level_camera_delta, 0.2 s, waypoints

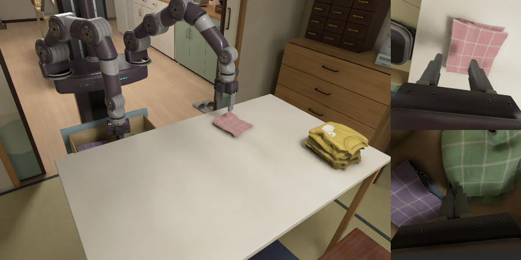R -312 743 973, -1 100 1, 95 0 30, 7. L 153 560 1039, 4 100 -4, 72 -5 -69, 53. Base. Camera 1420, 2 56 83, 100 -4 0

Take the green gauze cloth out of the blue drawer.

R506485506499497500499 L500500500 B500500500
